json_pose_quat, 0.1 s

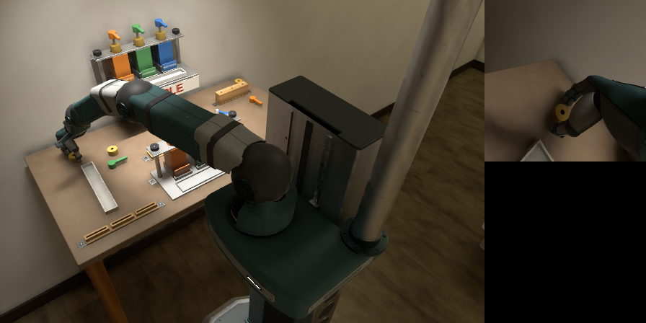R 264 -736 865, 0 0 -100, 25 -97 0, 50, tips 15 14 124, 21 79 126, 4 79 125. Base. Camera 400 370 1720, -46 -58 -67, -79 61 2
{"arm": {"position": [0.264, -0.736, 0.865], "rotation": [0.002, -0.992, -0.125, 0.000], "gripper": 0.050, "thumb": [0.015, 0.014, 0.124], "index": [0.021, 0.079, 0.126], "middle": [0.004, 0.079, 0.125]}, "base": [0.000, 0.000, 0.000]}

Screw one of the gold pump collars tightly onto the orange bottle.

{"arm": {"position": [0.264, -0.736, 0.858], "rotation": [0.001, -0.992, -0.125, 0.000], "gripper": 0.043, "thumb": [0.015, 0.018, 0.124], "index": [0.021, 0.074, 0.126], "middle": [0.004, 0.074, 0.125]}}
